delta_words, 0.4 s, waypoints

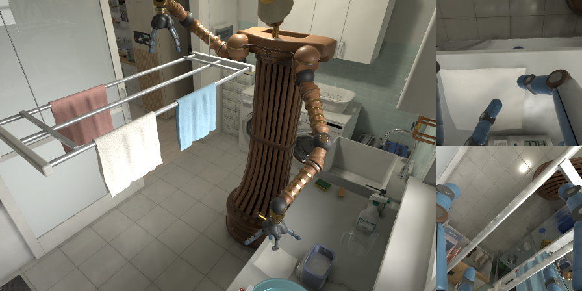R -320 448 1719, 0 100 0, 79 0 -61, 195, tips 0 -110 179, 109 0 179, 0 109 179, -109 0 179. L 298 1298 967, 0 100 0, -9 0 100, 43, tips 0 31 179, 144 0 160, 0 -31 179, -146 0 158. Camera 2177, 0 56 83, 100 0 0

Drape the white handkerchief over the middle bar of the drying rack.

R down 4 tipaway 0 L right 4 down 39 near 1 tipaway 0 close 1t500500500i503500497m500501499r500500500
